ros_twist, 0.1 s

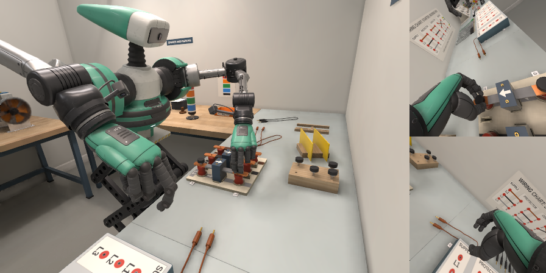R 457 -411 993, 0 1 -100, 99 16 0, 40, tips 15 19 124, 24 74 125, 6 74 126, -10 41 66, -22 39 60. L 481 -48 868, 1 0 -100, -30 95 0, 16, tips 19 -31 124, 24 -61 125, 6 -62 125, -10 -41 57, -22 -41 52. Base. Camera 701 -630 1216, -47 81 -36, 88 48 -6

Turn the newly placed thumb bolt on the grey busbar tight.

right_twist: {linear: {x: 0.000, y: 0.000, z: 0.000}, angular: {x: 0.00, y: 0.00, z: 0.00}}
right_gripper: {position: 0.040}
right_thumb: {thumb_x: 0.000, thumb_y: 0.000, thumb_z: 0.000}
right_index: {index_x: 0.000, index_y: 0.000, index_z: 0.000}
right_middle: {middle_x: 0.000, middle_y: 0.000, middle_z: 0.000}
right_ring: {ring_x: 0.000, ring_y: 0.000, ring_z: 0.000}
right_little: {little_x: 0.000, little_y: 0.000, little_z: 0.000}
left_twist: {linear: {x: 0.004, y: 0.001, z: -0.004}, angular: {x: -0.01, y: 0.00, z: -1.60}}
left_gripper: {position: 0.001}
left_thumb: {thumb_x: -0.011, thumb_y: 0.011, thumb_z: 0.005}
left_index: {index_x: 0.001, index_y: -0.010, index_z: 0.000}
left_middle: {middle_x: 0.000, middle_y: 0.000, middle_z: 0.000}
left_ring: {ring_x: 0.000, ring_y: 0.000, ring_z: 0.000}
left_little: {little_x: 0.000, little_y: 0.000, little_z: 0.000}
cmd_vel: {linear: {x: 0.000, y: 0.000}, angular: {z: 0.00}}
